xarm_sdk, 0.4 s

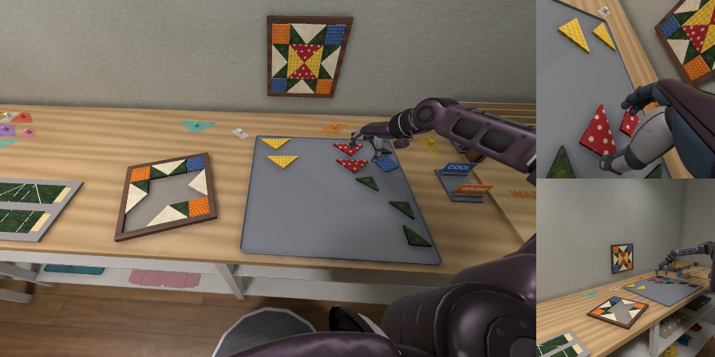R 467 -424 79, 0 1 -100, 94 34 0, 62, tips 13 2 104, 20 77 106, 5 77 105, -8 34 55, -17 33 50. Base. Head -17 52. Camera 122 -26 517, 59 -18 -78, -29 -96 0
arm.set_servo_cartesian([467.1, -423.6, 79.4, -179.9, -0.5, 110.1])
arm.set_gripper_position(649)
arm.move_thumb(12.5, 2.5, 104.3)
arm.move_index(20.0, 76.6, 105.6)
arm.move_middle(5.0, 76.6, 105.0)
arm.move_ring(-8.0, 33.8, 55.1)
arm.move_little(-17.5, 32.8, 49.8)
base.move(0.0, 0.0, 0.0)
head.move(-17.1, 51.6)

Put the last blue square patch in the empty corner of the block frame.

arm.set_servo_cartesian([452.9, -509.9, 58.3, -179.5, -0.1, 97.7])
arm.set_gripper_position(653)
arm.move_thumb(12.7, 2.2, 104.3)
arm.move_index(20.0, 76.8, 105.6)
arm.move_middle(5.0, 76.8, 105.0)
arm.move_ring(-8.0, 33.7, 54.7)
arm.move_little(-17.7, 32.8, 49.6)
base.move(0.0, 0.2, 0.0)
